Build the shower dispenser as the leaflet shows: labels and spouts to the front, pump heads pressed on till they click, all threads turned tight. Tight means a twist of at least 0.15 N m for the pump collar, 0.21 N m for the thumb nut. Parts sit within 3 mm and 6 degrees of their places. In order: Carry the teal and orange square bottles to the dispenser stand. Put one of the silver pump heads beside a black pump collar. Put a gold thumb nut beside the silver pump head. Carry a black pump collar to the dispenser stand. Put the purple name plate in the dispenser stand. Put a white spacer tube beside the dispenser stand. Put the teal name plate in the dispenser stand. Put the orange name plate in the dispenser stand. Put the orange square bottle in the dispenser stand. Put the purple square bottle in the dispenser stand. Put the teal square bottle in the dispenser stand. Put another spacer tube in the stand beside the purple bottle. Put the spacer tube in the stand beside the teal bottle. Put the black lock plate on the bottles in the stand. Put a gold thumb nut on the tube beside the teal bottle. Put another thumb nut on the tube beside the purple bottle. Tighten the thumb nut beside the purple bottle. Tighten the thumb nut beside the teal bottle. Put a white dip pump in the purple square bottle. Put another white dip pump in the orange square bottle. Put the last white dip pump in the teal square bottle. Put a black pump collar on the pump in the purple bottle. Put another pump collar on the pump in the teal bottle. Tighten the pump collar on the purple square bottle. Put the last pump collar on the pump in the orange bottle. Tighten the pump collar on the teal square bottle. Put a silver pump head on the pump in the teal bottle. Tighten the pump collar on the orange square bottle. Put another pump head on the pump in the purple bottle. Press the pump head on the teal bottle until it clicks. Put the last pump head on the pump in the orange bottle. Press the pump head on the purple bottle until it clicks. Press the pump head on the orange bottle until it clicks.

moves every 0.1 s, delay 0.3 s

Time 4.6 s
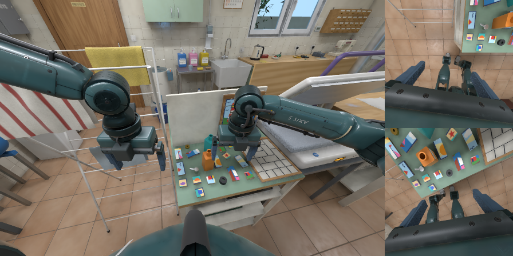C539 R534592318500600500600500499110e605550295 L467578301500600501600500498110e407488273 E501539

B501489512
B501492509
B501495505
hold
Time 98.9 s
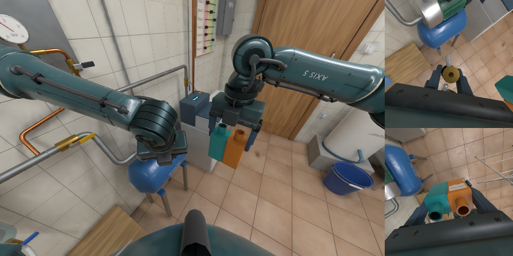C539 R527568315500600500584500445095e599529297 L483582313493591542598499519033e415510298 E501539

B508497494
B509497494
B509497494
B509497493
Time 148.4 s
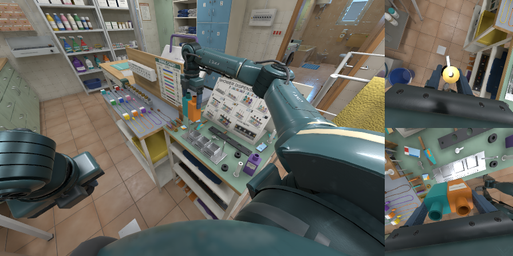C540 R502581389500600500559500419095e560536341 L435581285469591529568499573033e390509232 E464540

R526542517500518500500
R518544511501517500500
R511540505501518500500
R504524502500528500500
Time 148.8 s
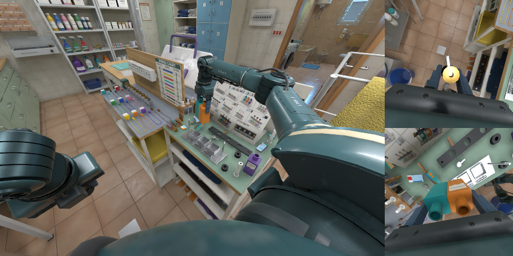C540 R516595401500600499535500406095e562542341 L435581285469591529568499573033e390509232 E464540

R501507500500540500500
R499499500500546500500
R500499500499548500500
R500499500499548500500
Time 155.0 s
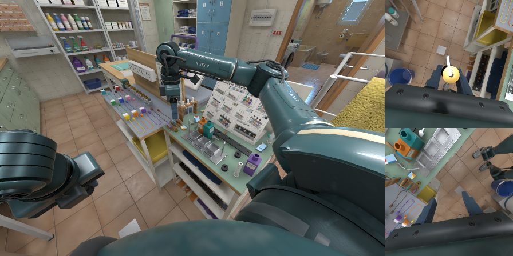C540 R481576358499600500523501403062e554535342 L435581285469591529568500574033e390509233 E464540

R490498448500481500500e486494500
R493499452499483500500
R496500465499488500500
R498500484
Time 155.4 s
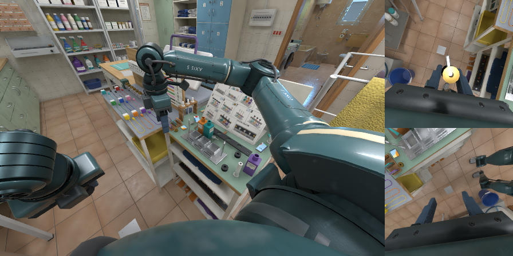C540 R474575335499600500550501413062e549534342 L435581285469591529568500574033e390509233 E464540

hold
R500500501500500500500
hold
B501501498
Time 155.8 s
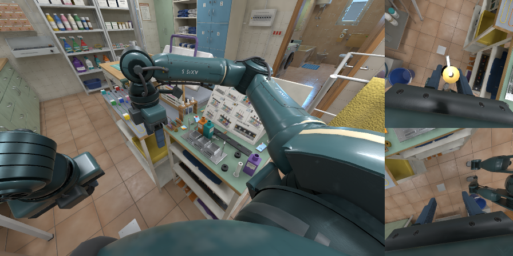C540 R472574320500600500565500424062e544533342 L435581285469591529568499573033e390509233 E464540

B505505491
B511509481
B518514471
R499501501 B524519461
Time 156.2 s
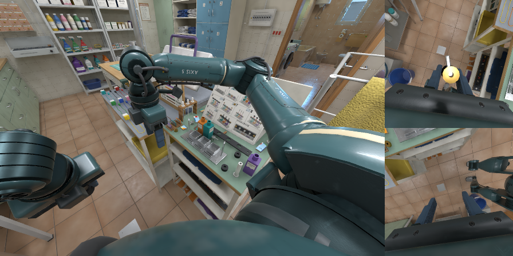C540 R472574320499600500565500424062e544533342 L435581285469591529568500573033e391509232 E464540

B529523453
B533526446
B537528439
B541530434
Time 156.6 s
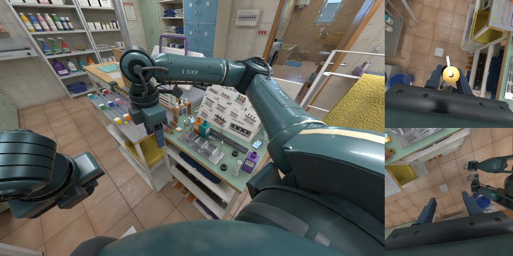C540 R472574320499600500565500424062e543533342 L435581285469591529568500574033e392509230 E464540

B543532430
B545533428
B546533427
B545533427
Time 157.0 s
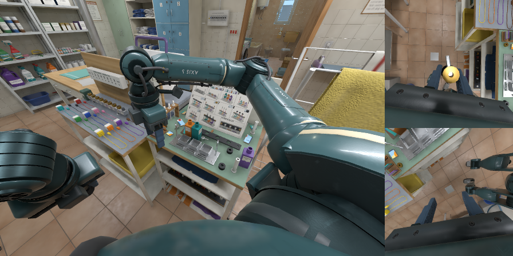C540 R472574320499600500565500424062e544533343 L435581285469591529568500574033e393509229 E464540

B544533428
B542532431
B539530436
B535526443
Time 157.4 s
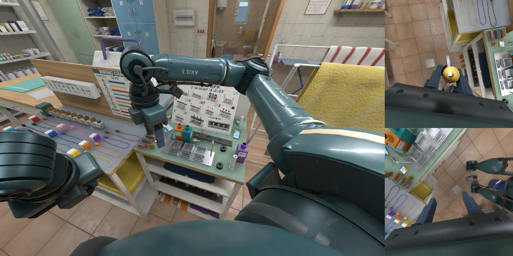C541 R472574320500600500565500424062e544533342 L435581285469591529568500574033e393509229 E464540

B531523449
B526520457
B521517465
B515513475
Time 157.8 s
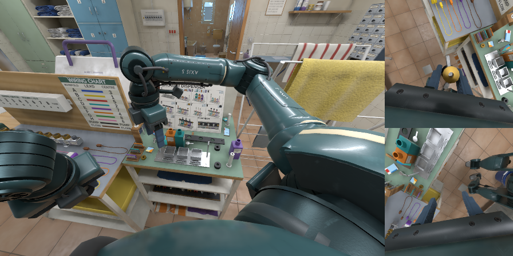C540 R472574320500600500565500424062e544533342 L435581285469591529568499573033e393509230 E464540

B509508485
B504503493
B503501492
B507501481
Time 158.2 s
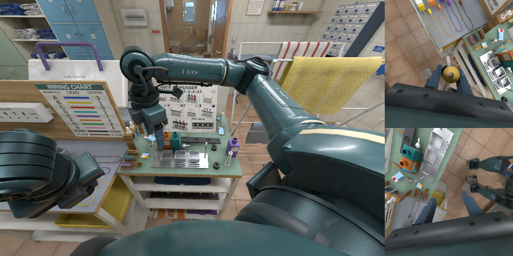C541 R472575320500600500565500424062e544533342 L435581285469591529568499573033e391509232 E464540

B513503467
B518505455
B522506445
B526506437
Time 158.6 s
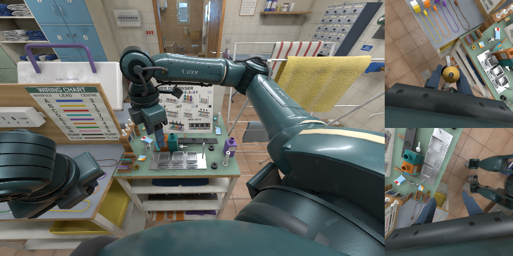C540 R472574320499600500565500424062e543533343 L435581285469591529568499573033e391509231 E464540

B528507430
B529507427
B530507425
B530507426
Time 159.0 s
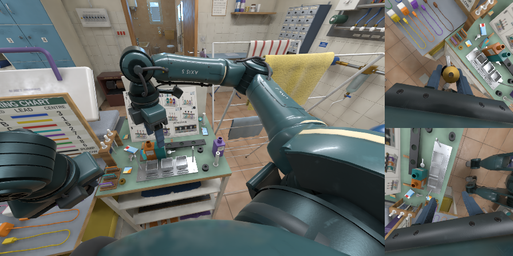C540 R472574320499600500565500424062e542533342 L435581285469591529568499573033e391509229 E464540

B528507430
B525506436
B522505444
B518504454
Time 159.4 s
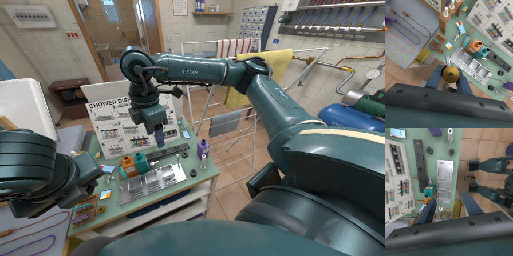C541 R472574320499600500565500424062e542533342 L435581285469591529568500574033e392509228 E464540

B514503465
B509502477
B504501490
hold
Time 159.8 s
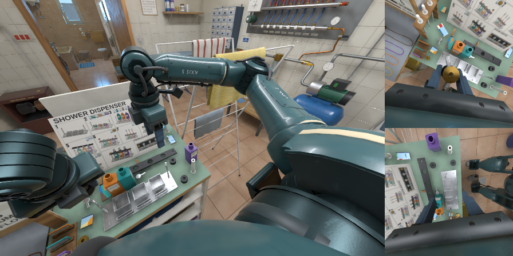C541 R472575320499600500565500424062e543533342 L435581285469591529568500574033e391509230 E464540

hold
B500500499 E507500
E530502
E562506
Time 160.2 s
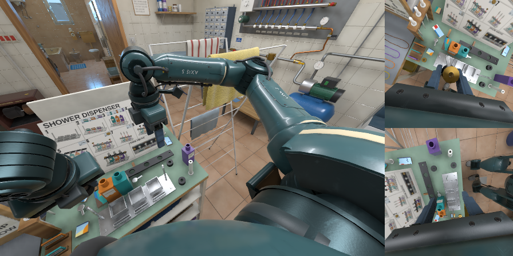C540 R472574320499600500565500424062e544533342 L435581285469591529568500573033e390509233 E464540

E592509
E608511
E604510
E581508
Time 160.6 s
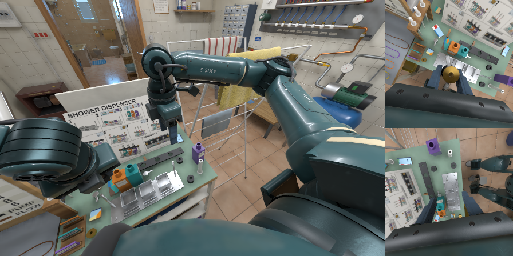C541 R487574324500600500552500415062e561532334 L445581295474591533578500562033e393509250 E473541

hold
hold
hold
hold
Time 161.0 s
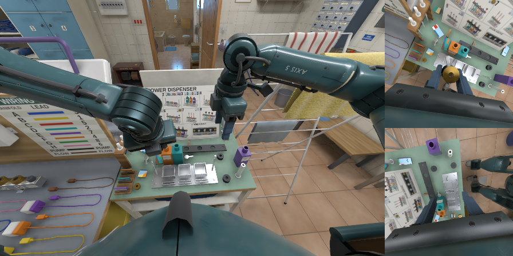C544 R527573322500600500513500401062e599531302 L477580313490591541597499525033e411508293 E497543

hold
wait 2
L499507510498506500500
L498513520497513501500
L497517525496516501500
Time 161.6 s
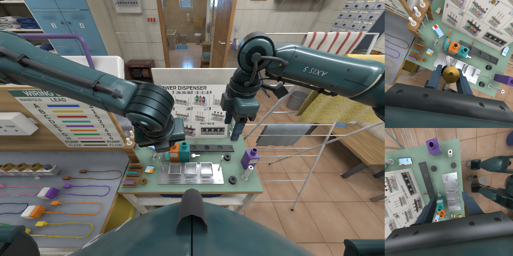C544 R531573321500600500509500400062e602531297 L481580314492591541598499521033e414508297 E500544

L498518527496517501500
L498518527497517500500
L498519527497517500500
L498519527498518500500
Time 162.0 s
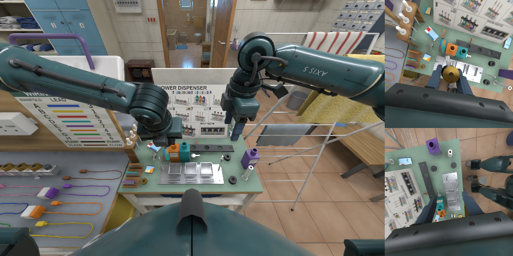C544 R531573321500600500509500400062e603531297 L480586322498593538600501502033e410513297 E500544

L498519526498518500500e495512501
L498519526498518500500
L498519526499518499500
L498521525499518499500
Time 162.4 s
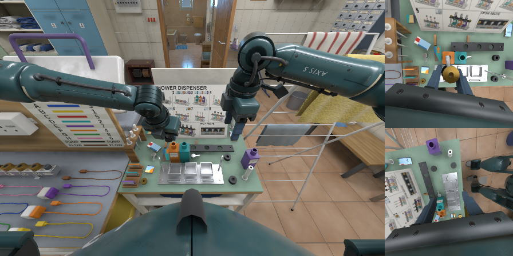C544 R531573321500600500509500400062e603531297 L480593333506594533598501479033e406521298 E500544

L498521524500518499500
L498521524500518499500
L498522524500518499500
L499523523501518498500
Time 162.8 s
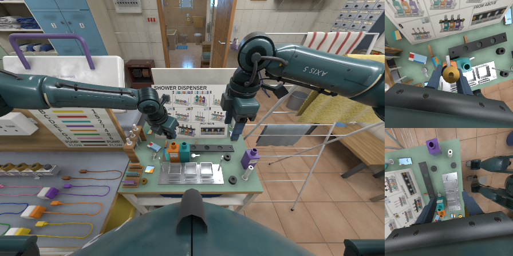C544 R531573321500600500509500400062e603531297 L479603346517595527587499451033e405527299 E500544

L499524521502518498500
L499525519502518498500
L499527518502518497500e508523504
L500528516503518497500e509523503
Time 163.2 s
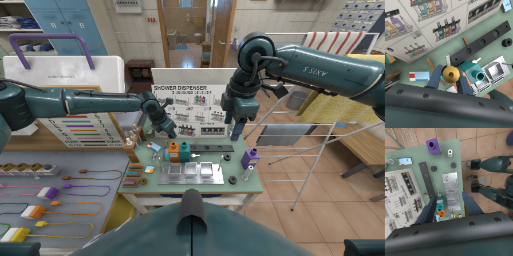C544 R531573321500600500509500400062e603531297 L478613356526594522571497429033e407536301 E500544

L500529513503517497500
L500528509503516497500
L500526504503514498500
L500515502502508499500
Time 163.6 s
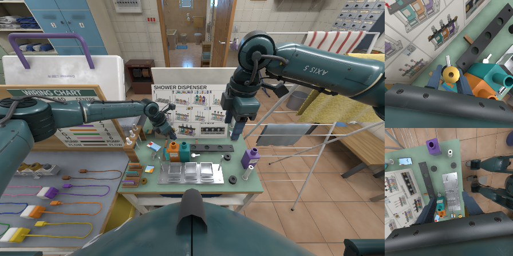C544 R531573321500600500509500400062e602531297 L478624364535592517549498413033e410547302 E500544

L500504500501503499500
L500499500
hold
L500501500
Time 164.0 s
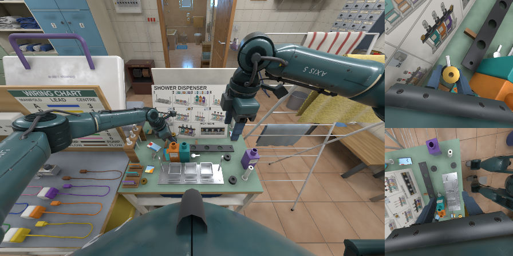C544 R531573321500600500509500400062e603531297 L478633366540591514535499406033e414556302 E500544

L500508500
L500516500
L500516500
L500511500
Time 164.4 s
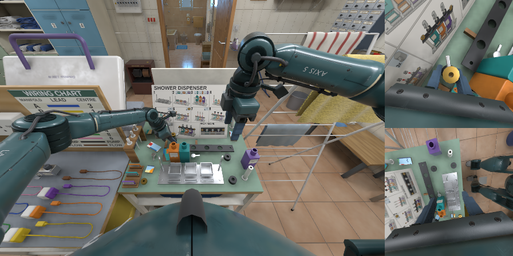C544 R531573321500600500509500400062e603531297 L478634366540590514534499406033e413557302 E500544

hold
L500501499500500501500
hold
hold
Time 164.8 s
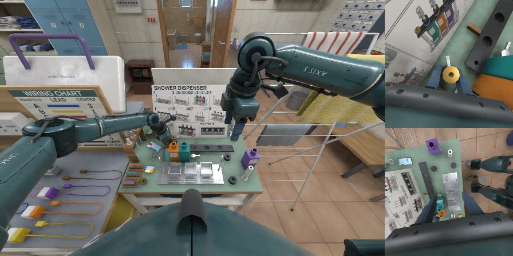C544 R531573321500600500509500400062e603531297 L478640366540590514534499406033e415560302 E500544

L500501500
L500502500
L501502500
hold
L500501500
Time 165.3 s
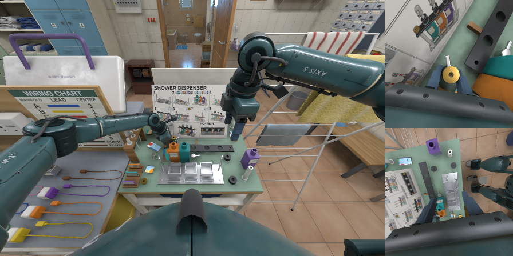C544 R531573321500600500509500400062e603531297 L478640366540591514534500406033e416561302 E500544

hold
L500501500500500500510
hold
hold
L500500500
